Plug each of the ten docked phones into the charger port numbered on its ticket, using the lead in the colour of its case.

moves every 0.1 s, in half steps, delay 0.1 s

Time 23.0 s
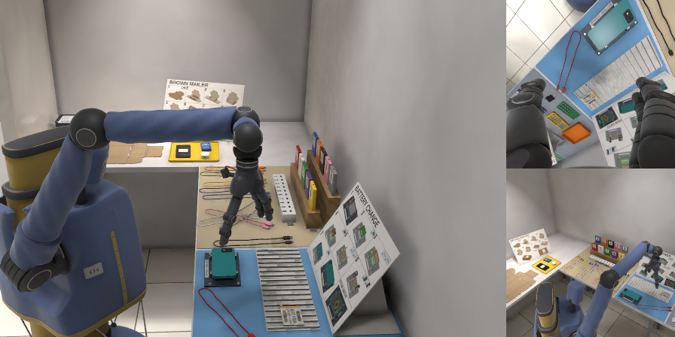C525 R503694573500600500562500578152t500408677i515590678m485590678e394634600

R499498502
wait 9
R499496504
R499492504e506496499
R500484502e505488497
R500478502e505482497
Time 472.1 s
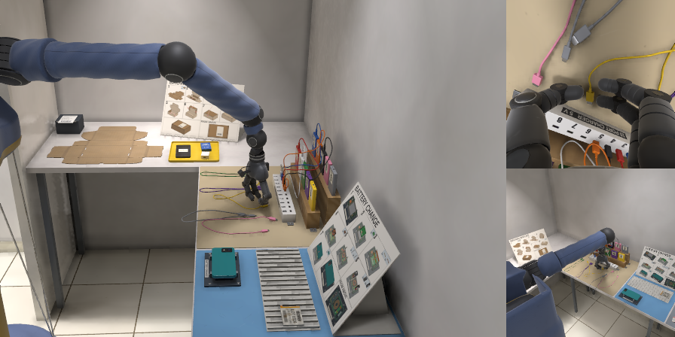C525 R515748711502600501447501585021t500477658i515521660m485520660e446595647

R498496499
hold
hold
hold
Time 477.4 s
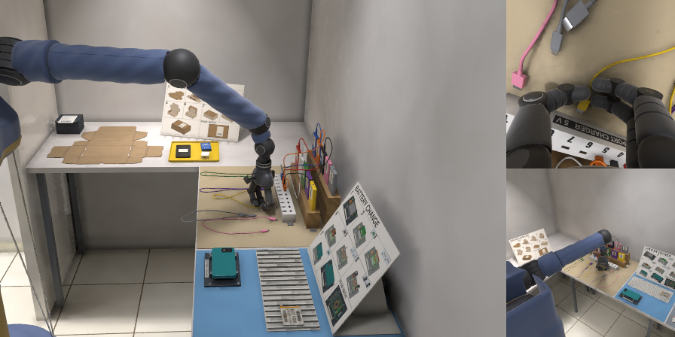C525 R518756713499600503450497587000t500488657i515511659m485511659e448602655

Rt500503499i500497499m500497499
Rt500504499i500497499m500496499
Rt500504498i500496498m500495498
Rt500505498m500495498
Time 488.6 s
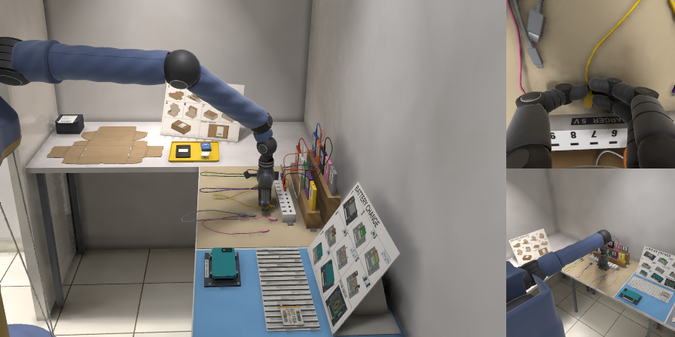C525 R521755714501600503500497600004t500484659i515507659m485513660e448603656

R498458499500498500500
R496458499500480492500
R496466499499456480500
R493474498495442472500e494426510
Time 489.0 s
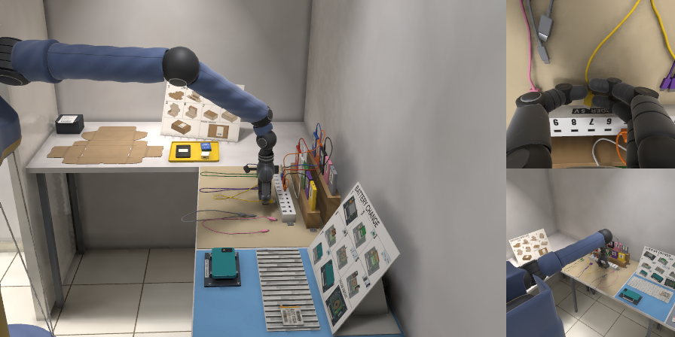C525 R521748714503600503494497600003t500484659i515507659m485513660e447599652

R493478498492436469500t500506497i500498499m500494498e499354614
R492476502489422464500t500507496e495334639
R490470509482400453500i500497499
R480470517474378445500
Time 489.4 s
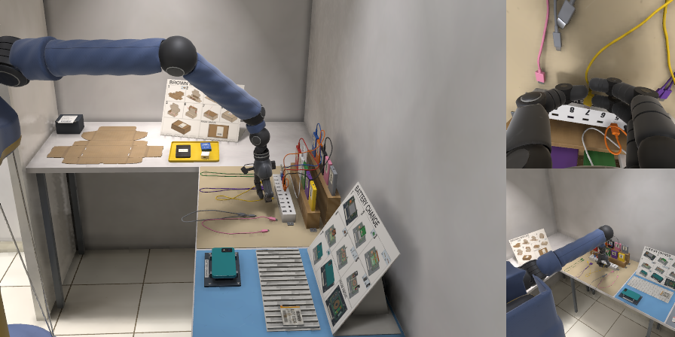C525 R522745712512599503475500597003t500484660i515507659m485513660e446590650

R474466527466360436500t500508495m500493497
R469466534457348432500i500497498
R465466541445338427500t500509495m500492497
R461468544436334425500i500496498
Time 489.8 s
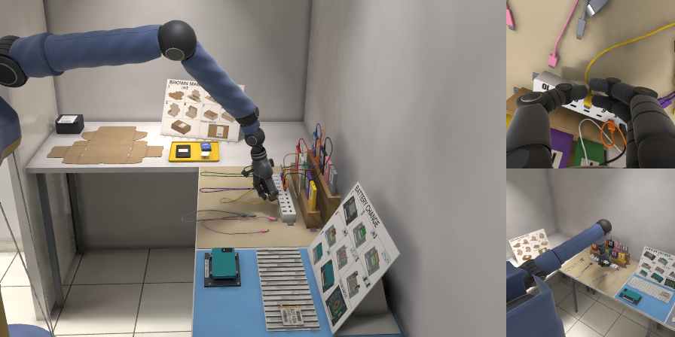C525 R525743709526597502452511587002t500484660i515506659m485512660e445579655

R458470547428332423500
R457470545419336423500t500510494m500492497
R458472541411346423500
R461474536407358424500
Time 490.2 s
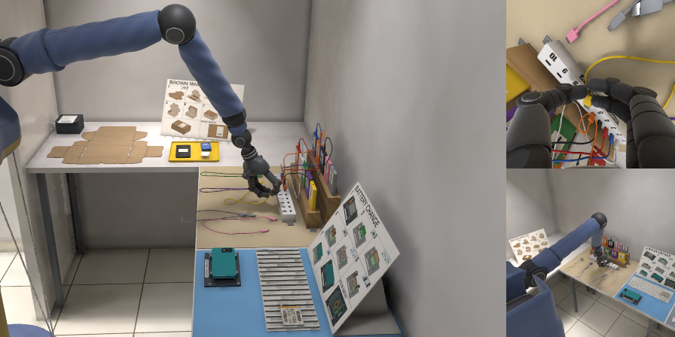C525 R526740710547588502423539551001t500484660i515504659m485511660e444569665

R468474530406374428500
R475478523405392432500
R485480516411412437500e512544565
R492484510421434445500e513554546
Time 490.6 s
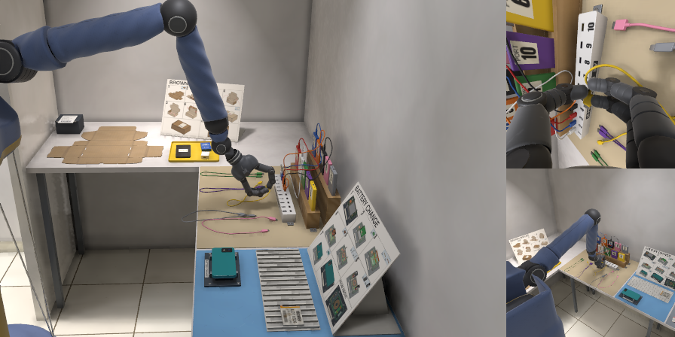C525 R523736715572569506434571477001t500484661i515504659m485511660e444567679

R499486506431450453500e513558530
R501488504442466463500e512558518
R503488503444474466500
R503486503444476464500
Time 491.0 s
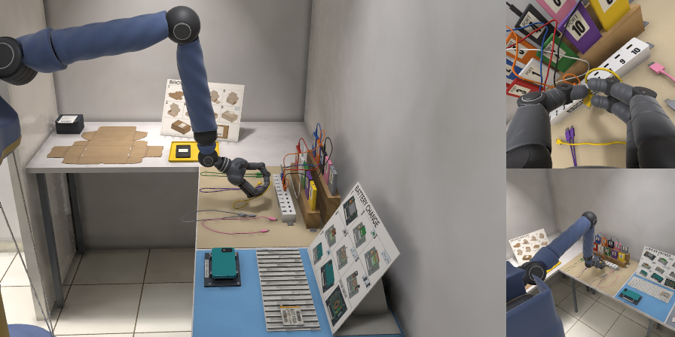C525 R523733717589545509478559423001t500484661i515504659m485511660e445576688

R501486504442478465500
R499486504440482465500e511566493
R501484506440486465500e510566483
R503478503442490467500e509560487
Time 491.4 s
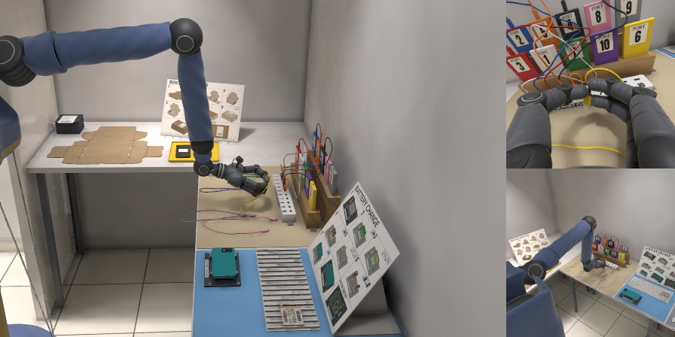C525 R524730719596525509504522403001t500484661i515504659m485511659e447586689

R502468508445492468500
R501454514461496476500
R503438520
R502438518497500497500e495472514
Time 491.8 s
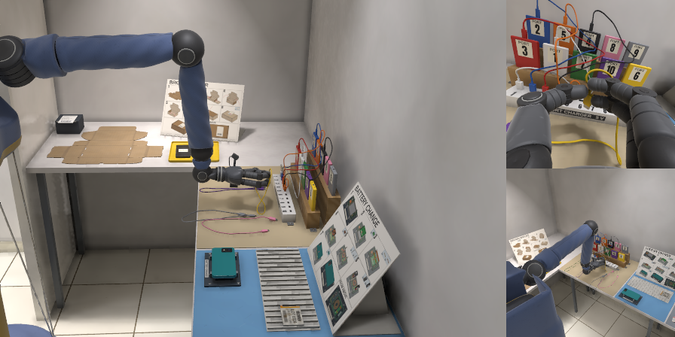C525 R525724721599506509510482402001t500484661i515504659m485511659e448593687

R500460508
hold
hold
R499498496
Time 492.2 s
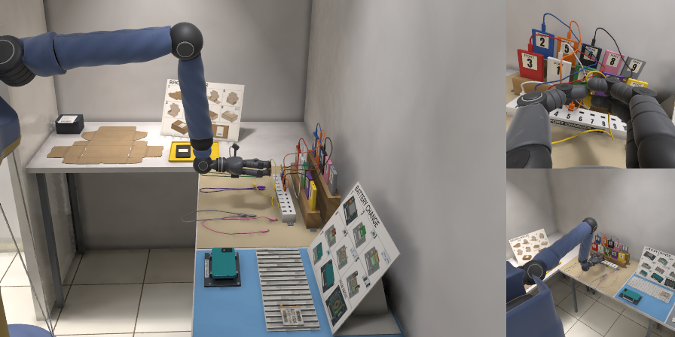C525 R526716724599505509510480402001t500484661i515504659m485511659e447588688

hold
hold
hold
R496494499
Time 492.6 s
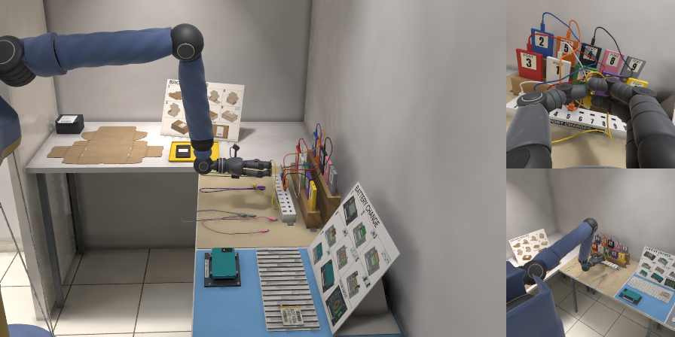C525 R526717724599505509510481402001t500484661i515504659m485511659e448588688

R495494497
hold
hold
hold
